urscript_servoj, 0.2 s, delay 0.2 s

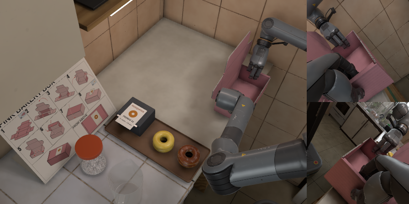R joints 31 28 -16 67 76 -97 -102, 552 -224 950, 4 11 -99, -42 90 8, 3, tips 19 39 121, 25 60 124, 6 57 123, -14 43 56. L joints 37 47 -70 108 53 -35 -8, 482 10 954, 8 -6 -99, -28 96 -8, 4, tips 17 -38 121, 25 -58 123, 6 -59 122, -14 -43 56. Torso joints 849. Base. Camera 86 783 1995, 48 -41 -78, -65 -76 1
servoj([0.5474, 0.4942, -0.2783, 1.1676, 1.3301, -1.6954, -1.7775]) # right
rq_move(246) # right
set_thumb([0.019, 0.039, 0.121]) # right
set_index([0.025, 0.060, 0.124]) # right
set_middle([0.006, 0.057, 0.123]) # right
set_ring([-0.014, 0.043, 0.056]) # right
servoj([0.6460, 0.8278, -1.2214, 1.8895, 0.9226, -0.6156, -0.1393]) # left
rq_move(245) # left
set_thumb([0.017, -0.038, 0.121]) # left
set_index([0.025, -0.058, 0.123]) # left
set_middle([0.006, -0.059, 0.122]) # left
set_ring([-0.014, -0.043, 0.056]) # left
set_torso([0.849])
set_base([0.000, 0.000, 0.0000])

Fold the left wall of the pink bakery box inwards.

servoj([0.5816, 0.4415, -0.2961, 1.1663, 1.3049, -1.6509, -1.7016]) # right
rq_move(255) # right
set_thumb([0.021, 0.062, 0.110]) # right
set_index([0.024, 0.044, 0.118]) # right
set_middle([0.006, 0.048, 0.118]) # right
set_ring([-0.013, 0.043, 0.056]) # right
servoj([0.7244, 0.9105, -1.2277, 1.8486, 1.1959, -0.5787, -0.3660]) # left
rq_move(255) # left
set_thumb([0.021, -0.063, 0.110]) # left
set_index([0.024, -0.045, 0.118]) # left
set_middle([0.006, -0.046, 0.116]) # left
set_base([0.000, 0.000, -0.0004])
